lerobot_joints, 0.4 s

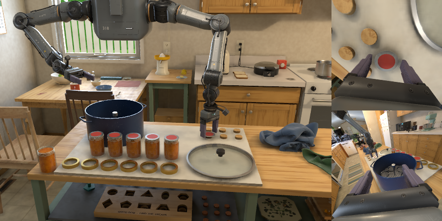R joints 8 85 -83 132 21 22 -151, 237 -154 273, 41 89 -21, 91 -42 0, 84. L joints 68 70 -122 85 -37 -3 -26, 328 521 38, 0 0 -100, 75 -66 0, 80. Torso joints 710. Base. Camera 1730 491 665, -93 -13 -34, -14 99 0
{"right_j1.pos": 8.2, "right_j2.pos": 84.8, "right_j3.pos": -82.8, "right_j4.pos": 132.5, "right_j5.pos": 20.9, "right_j6.pos": 22.0, "right_j7.pos": -150.6, "right_grip.pos": 89, "left_j1.pos": 67.8, "left_j2.pos": 70.1, "left_j3.pos": -122.2, "left_j4.pos": 85.2, "left_j5.pos": -36.7, "left_j6.pos": -3.3, "left_j7.pos": -25.8, "left_grip.pos": 85, "t1.pos": 709.9, "forward.pos": 0.0, "left.pos": 0.0, "turn_left.pos": 0.0}

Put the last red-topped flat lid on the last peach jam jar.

{"right_j1.pos": 8.2, "right_j2.pos": 84.8, "right_j3.pos": -82.8, "right_j4.pos": 132.5, "right_j5.pos": 20.9, "right_j6.pos": 22.0, "right_j7.pos": -150.6, "right_grip.pos": 89, "left_j1.pos": 67.6, "left_j2.pos": 70.0, "left_j3.pos": -122.2, "left_j4.pos": 85.1, "left_j5.pos": -36.6, "left_j6.pos": -3.3, "left_j7.pos": -25.8, "left_grip.pos": 57, "t1.pos": 709.9, "forward.pos": 0.0, "left.pos": 0.1, "turn_left.pos": 0.0}
